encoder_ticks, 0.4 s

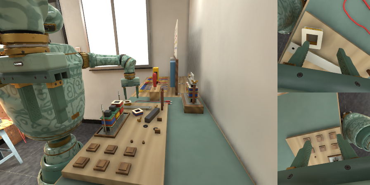R joints 137 71 -112 112 149 -122 -8, 420 -365 236, 0 0 -100, -100 0 0, 57. L joints 92 51 -88 121 118 -108 36, 421 205 80, 1 0 -100, 93 36 0, 63. Torso joints 293. Base. Camera 665 -562 348, -24 93 -29, 97 23 -7
3612,2852,771,3322,3739,660,1956,57,3095,2630,1046,3428,3396,820,2456,63,293,0,0,2048

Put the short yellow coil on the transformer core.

3612,2854,771,3322,3739,660,1954,57,3105,2638,1039,3457,3403,819,2495,63,293,0,0,2048
